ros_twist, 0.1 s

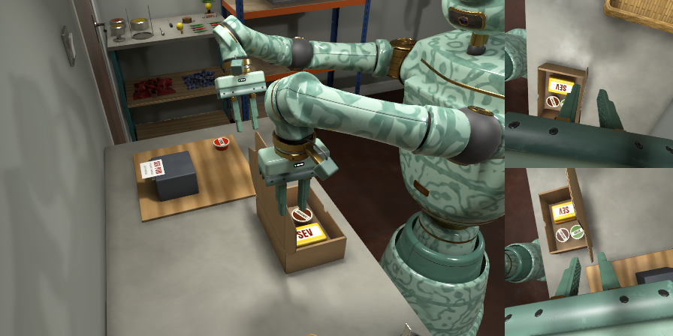R 622 -131 1104, 4 45 -89, 100 -8 0, 28. L 649 164 1096, 0 0 -100, 100 -9 0, 28. Base. Camera 901 657 1575, -28 -76 -58, -93 37 -4

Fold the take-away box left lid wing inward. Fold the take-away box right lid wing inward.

right_twist: {linear: {x: -0.008, y: -0.005, z: -0.124}, angular: {x: 0.00, y: 0.00, z: 0.00}}
right_gripper: {position: 0.028}
left_twist: {linear: {x: -0.011, y: -0.001, z: -0.075}, angular: {x: 0.00, y: 0.00, z: 0.00}}
left_gripper: {position: 0.028}
cmd_vel: {linear: {x: 0.000, y: 0.000}, angular: {z: 0.00}}
